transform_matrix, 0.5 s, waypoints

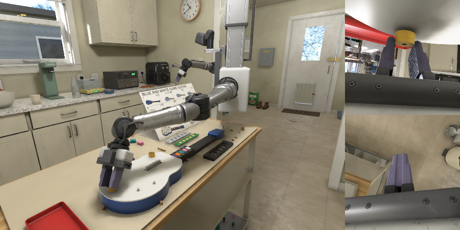R 480 -360 271, 52 2 -85, 10 -99 4, 0. L 381 937 86, 3 59 -81, -100 6 0, 24. Base. Camera 55 1364 436, 26 -93 -27, -96 -26 -3
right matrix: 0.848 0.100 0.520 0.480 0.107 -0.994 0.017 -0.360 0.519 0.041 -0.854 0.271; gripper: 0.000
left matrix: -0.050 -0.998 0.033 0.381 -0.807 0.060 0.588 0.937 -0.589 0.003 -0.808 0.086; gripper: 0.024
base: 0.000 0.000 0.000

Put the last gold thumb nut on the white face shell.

right matrix: 0.848 0.100 0.521 0.480 0.107 -0.994 0.017 -0.361 0.519 0.042 -0.854 0.271
left matrix: -0.225 -0.961 0.161 0.383 -0.776 0.276 0.567 0.936 -0.589 0.002 -0.808 0.085; gripper: 0.001
